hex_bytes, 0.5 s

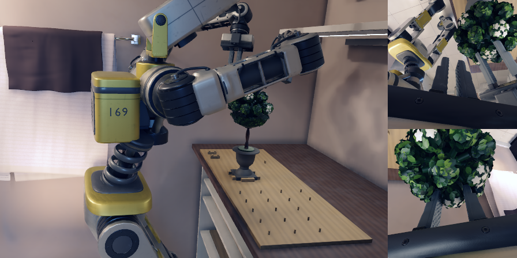R 213 145 1149, -40 81 43, -76 -3 -65, 34. L 145 71 1190, -12 93 -35, 94 0 -34, 13. Base. Camera 1255, 1 25 97, 100 -6 0

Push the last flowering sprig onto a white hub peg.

7E680C795800800800AAC8677CA7E480A7E67FCA59800800800
